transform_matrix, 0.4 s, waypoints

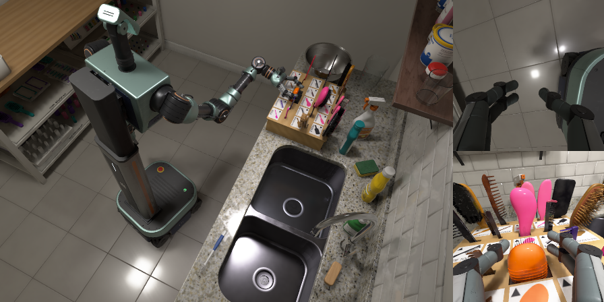R 650 -474 1055, 14 -97 -21, -99 -14 -4, 60, tips 0 -39 145, 12 38 147, -12 38 146. L 132 352 386, 7 13 -99, -2 -99 -13, 32, tips 0 25 145, 12 -24 147, -12 -23 146. Base. Camera -449 -895 2193, 44 33 -84, 65 -76 4
right matrix: -0.006 -0.990 0.143 0.650 -0.212 -0.139 -0.967 -0.474 0.977 -0.036 -0.209 1.055; gripper: 0.060; thumb: 0.000 -0.039 0.145; index: 0.012 0.038 0.147; middle: -0.012 0.038 0.146
left matrix: 0.997 -0.025 0.075 0.132 -0.035 -0.991 0.132 0.352 0.071 -0.134 -0.988 0.386; gripper: 0.032; thumb: 0.000 0.025 0.145; index: 0.012 -0.024 0.147; middle: -0.012 -0.023 0.146
base: 0.000 0.000 0.000

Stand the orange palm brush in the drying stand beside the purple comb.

right matrix: -0.007 -0.991 0.134 0.644 -0.213 -0.130 -0.968 -0.453 0.977 -0.035 -0.210 1.110; gripper: 0.061; thumb: 0.000 -0.040 0.145; index: 0.012 0.039 0.147; middle: -0.012 0.037 0.146
left matrix: 0.997 -0.025 0.075 0.132 -0.035 -0.991 0.132 0.352 0.071 -0.134 -0.988 0.385; middle: -0.012 -0.024 0.146
